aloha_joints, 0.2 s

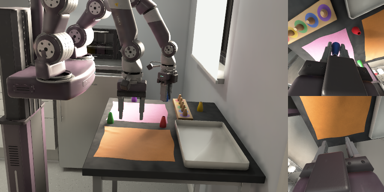R joints 11 10 31 121 0 19 -101, 334 -244 1005, 1 0 -100, 100 0 1, 59. L joints -12 37 21 90 1 33 -23, 474 95 967, -1 -1 -100, -56 -83 1, 29. Torso joints 795. Base. Camera 376 -1165 1373, 0 95 -31, 100 2 5
[-0.217, 0.649, 0.360, 1.563, 0.025, 0.575, -0.395, 0.31, 0.198, 0.167, 0.534, 2.110, -0.003, 0.323, -1.763, 0.63, 0.795, 0.000, 0.000, 0.000]

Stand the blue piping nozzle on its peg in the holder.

[-0.147, 0.776, 0.288, 1.390, 0.003, 0.689, -0.542, 0.00, 0.197, 0.168, 0.533, 2.109, -0.004, 0.324, -1.762, 0.63, 0.795, 0.000, 0.000, 0.000]
